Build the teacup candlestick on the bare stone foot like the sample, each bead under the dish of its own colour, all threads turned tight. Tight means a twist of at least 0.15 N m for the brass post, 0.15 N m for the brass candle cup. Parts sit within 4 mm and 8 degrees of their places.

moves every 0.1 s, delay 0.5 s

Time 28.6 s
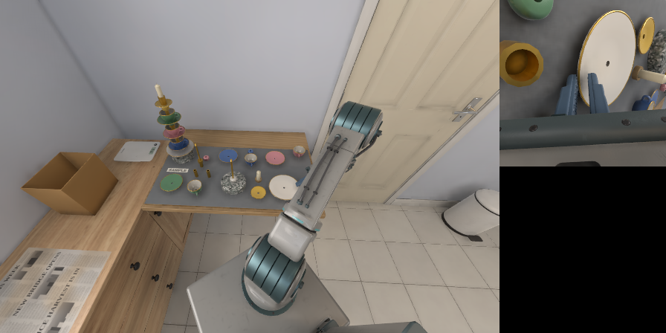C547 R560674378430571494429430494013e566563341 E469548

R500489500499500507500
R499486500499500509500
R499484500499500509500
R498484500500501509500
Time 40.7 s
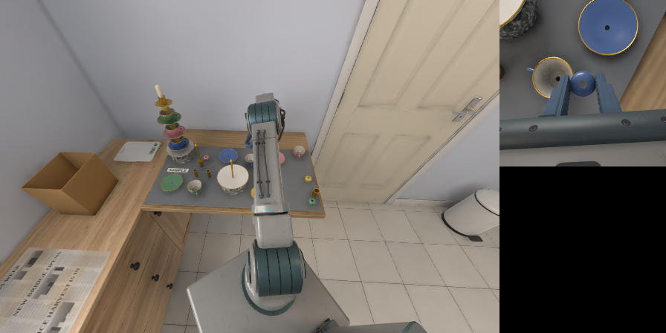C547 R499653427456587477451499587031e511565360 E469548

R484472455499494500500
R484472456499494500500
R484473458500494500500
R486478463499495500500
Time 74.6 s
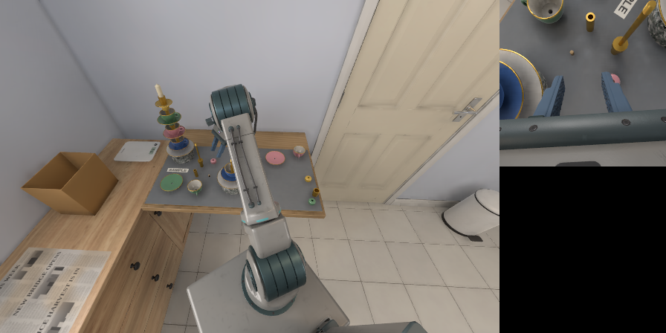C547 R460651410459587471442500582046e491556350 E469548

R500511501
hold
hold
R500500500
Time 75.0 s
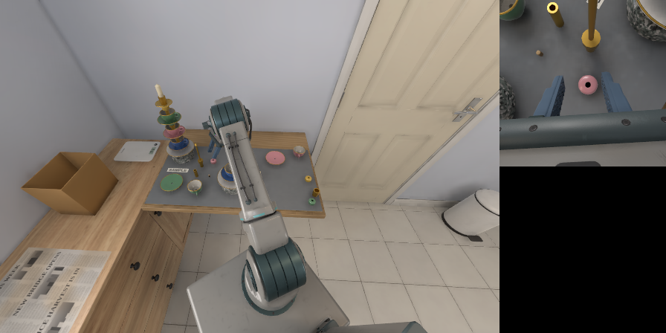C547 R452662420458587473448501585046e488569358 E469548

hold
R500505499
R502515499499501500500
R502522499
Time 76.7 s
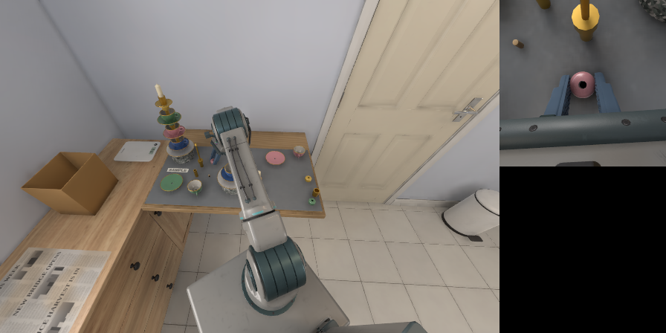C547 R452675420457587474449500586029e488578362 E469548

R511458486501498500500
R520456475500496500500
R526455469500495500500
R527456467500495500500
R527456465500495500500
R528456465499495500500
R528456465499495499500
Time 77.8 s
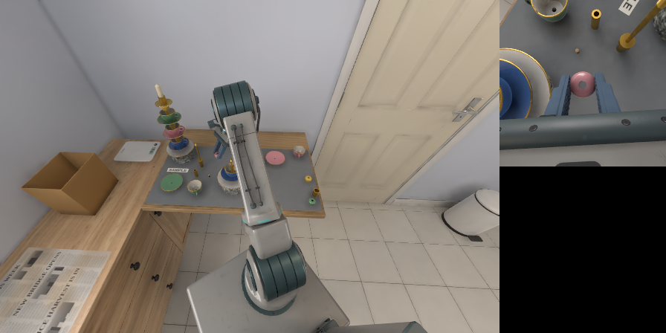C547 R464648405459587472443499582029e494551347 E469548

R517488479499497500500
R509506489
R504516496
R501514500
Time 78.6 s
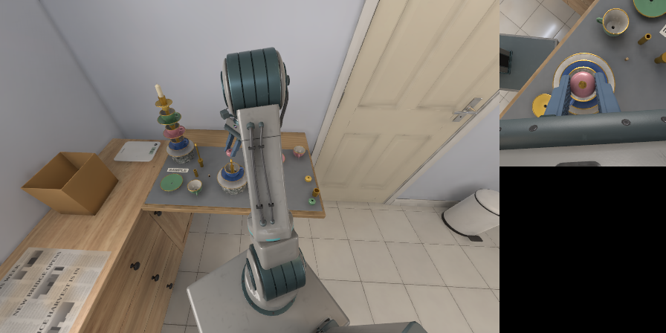C547 R482625382463587468434499575029e503531325 E469548

hold
R500500500
R500502500
R500504500
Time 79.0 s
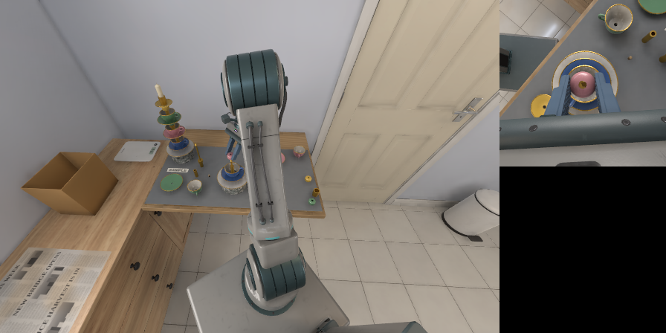C547 R482628382463587467434500575029e503532327 E469548

R500505500
R500505500
R500505500
R500505500
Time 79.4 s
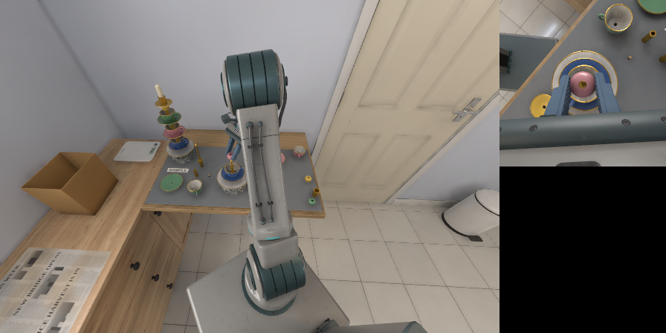C547 R482629382463587468434500575029e503532327 E469548

hold
hold
R500500500
hold
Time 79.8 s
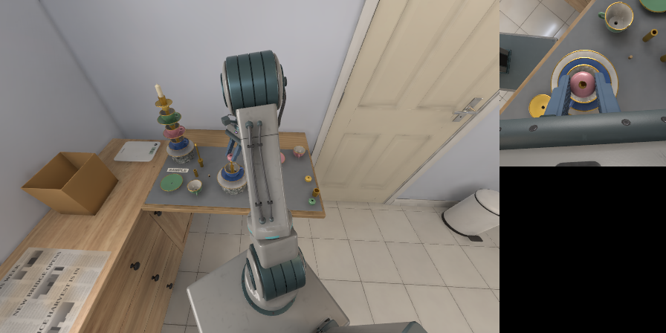C547 R482631382463587467434500575029e503533328 E469548

hold
R500508500
R500516500
R500519500
R500516501
R501512500
R501510500
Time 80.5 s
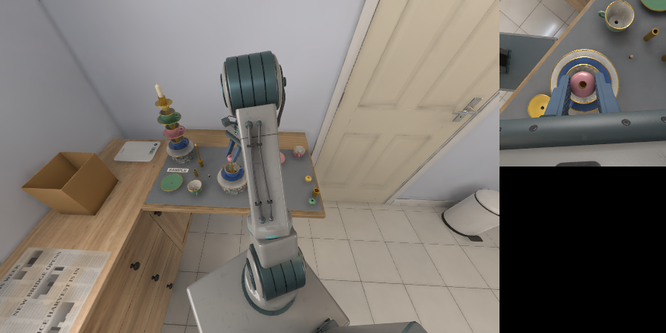C547 R482632382463587467434500575029e503533328 E469548

R500505500
R500502500500500499515
hold
hold
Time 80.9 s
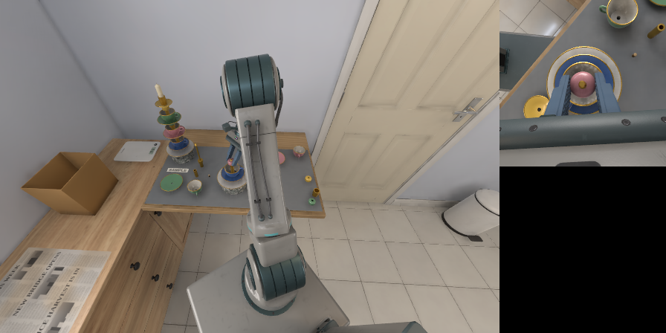C547 R482638382463587467434500575029e502535331 E469548

hold
hold
hold
R507491506
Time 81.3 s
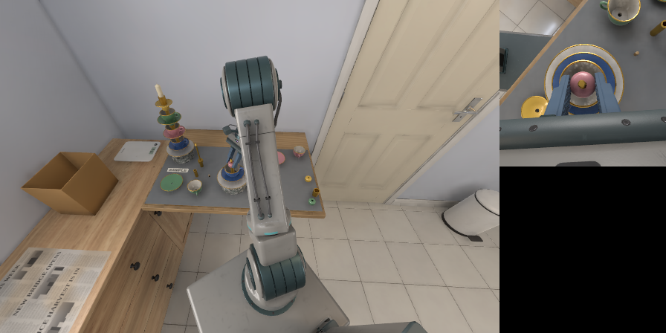C547 R482641382463587467434500575044e502536332 E469548

R515484513500500501514e503501501
R527486523
R533497528500499500521
R539510532
R540518532500499500520
R540523532500499500500
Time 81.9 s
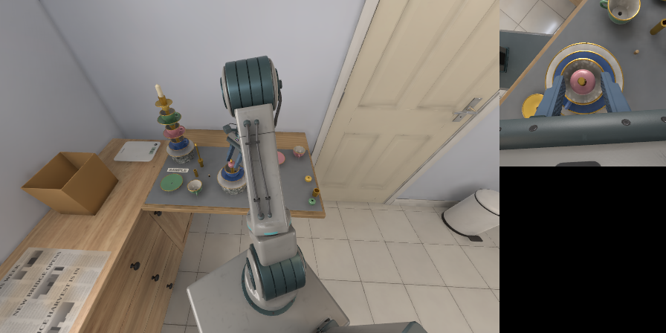C547 R484639383463587467434500575045e502536332 E469548

R540524532501499500511
R540524531501499500500
R540523531501499500500
R539523531500499500500
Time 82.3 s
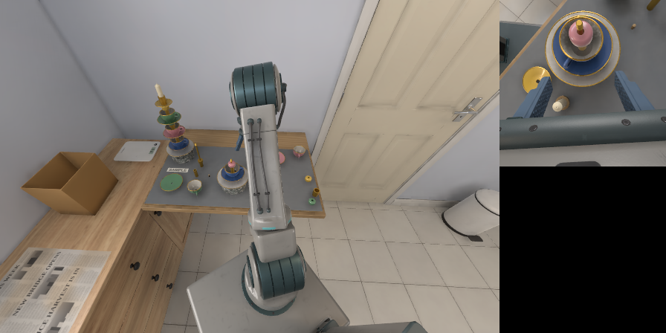C547 R497638394463587467433500575092e505540339 E469548

R539523532500499500500
R540524532
R539523531501499500500
R536522529
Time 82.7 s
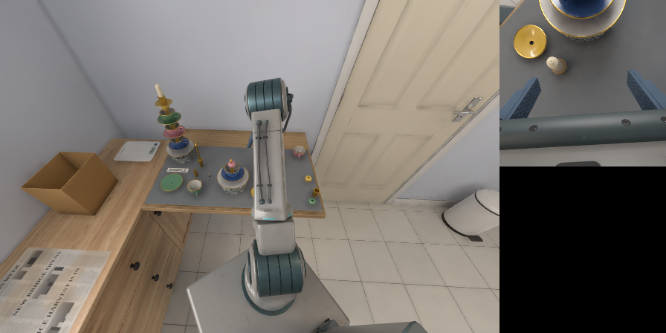C547 R513647407463587467432500574110e513553352 E469548

R531520525501499500500
R521520517
R510519508
R502512502500500500500
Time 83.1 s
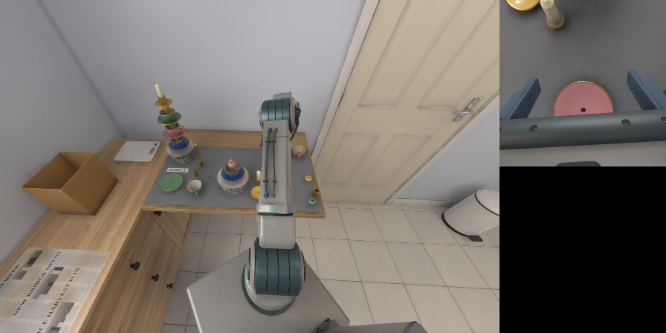C547 R531658421464587466431500573110e526575364 E469548

hold
hold
hold
R497509498500500499500
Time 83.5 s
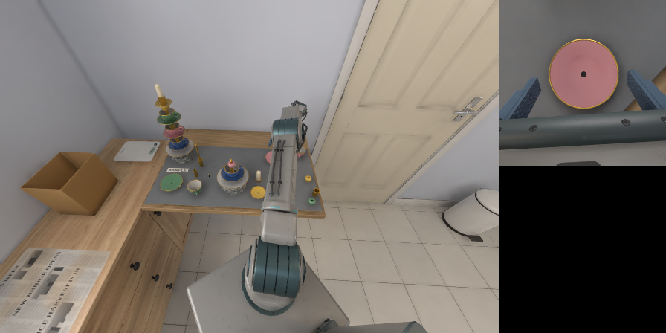C547 R540665428464587466431499572110e533589368 E469548

R495517496
R492519493
R491514492
R494507493
R497503497
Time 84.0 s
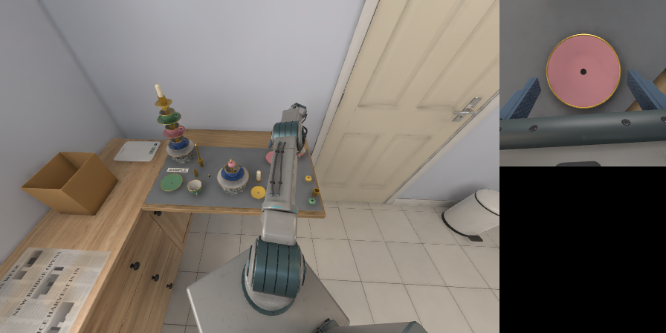C547 R541667429464587466431499572110e534593369 E469548

hold
hold
hold
R500500500500500500486
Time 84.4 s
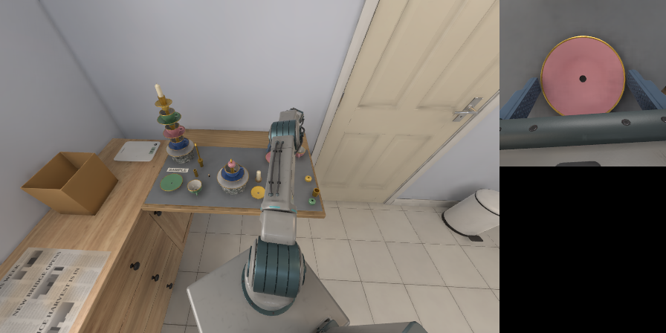C547 R538673426465587466431500572110e531592369 E469548

hold
hold
hold
hold
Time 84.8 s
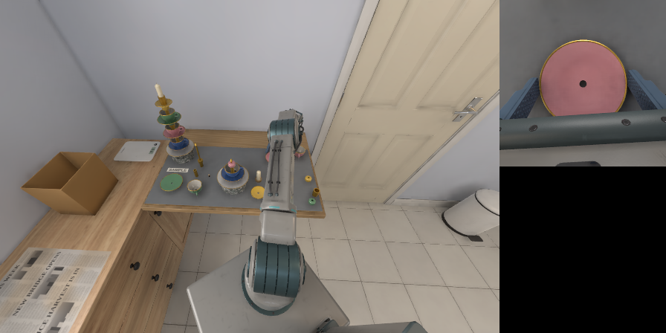C547 R537674426465587466431500572110e531591369 E469548

hold
R500487500
R500473500
R496458497
R490453492
R481453485
R474457478500501500500
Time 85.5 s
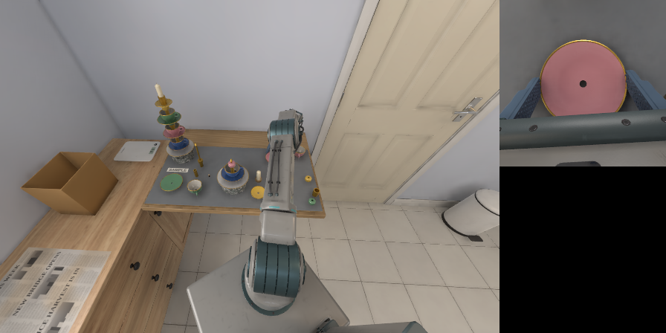C547 R537674426465587466431500572103e531591369 E469548

R468461475e473451478
R467462474499501500500
R466464473499501500500
R466465472
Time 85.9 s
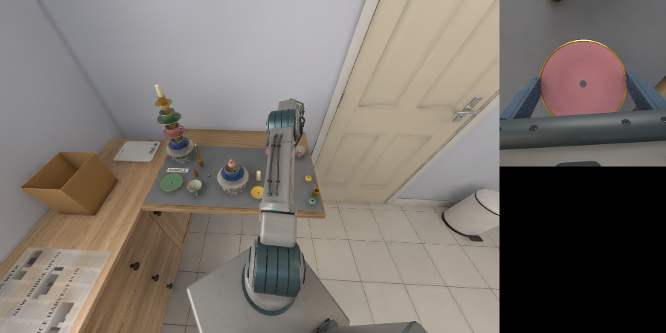C547 R534656423465587466431500572103e527576364 E469548

R464468471
R462472470500501500500
R460477468
R459481467
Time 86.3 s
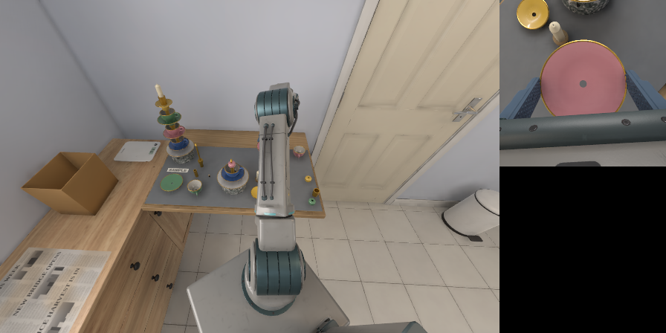C547 R522643414464587467432500573103e519561357 E469548

R458486466499501500500
R458489466
R461491468
R466494472
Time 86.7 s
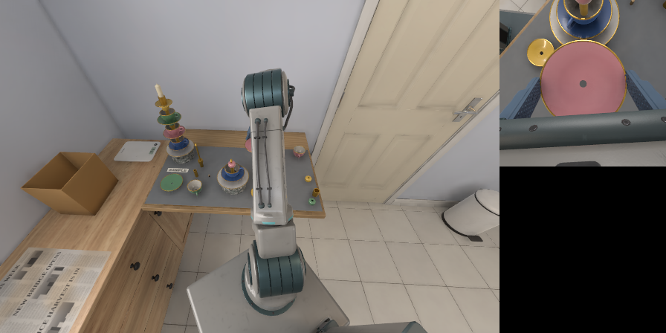C547 R505630400464587467433500574103e509543342 E469548

R477503482
R488511491
R496511497500501501500
hold
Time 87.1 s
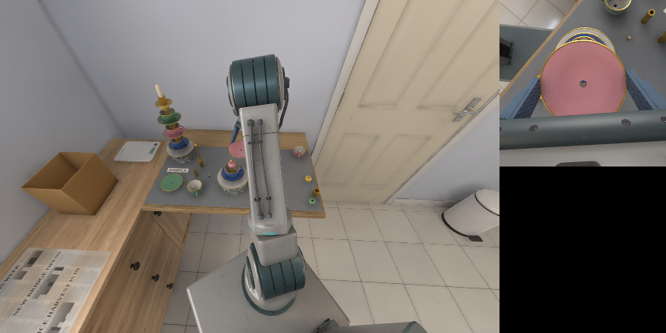C547 R490626388464587467433500574103e505535332 E469548

hold
hold
hold
hold
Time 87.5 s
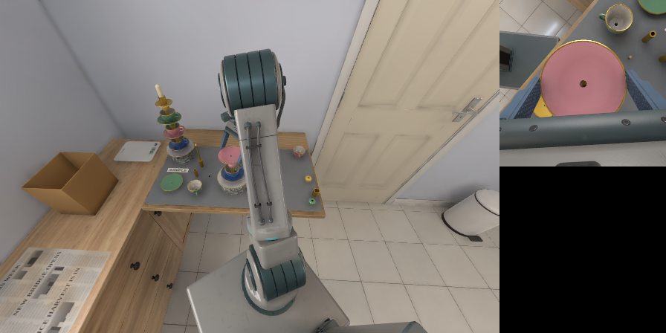C547 R482628382464587467433500575103e502532326 E469548

hold
R500502500
R500504500
R500506500
R501506500
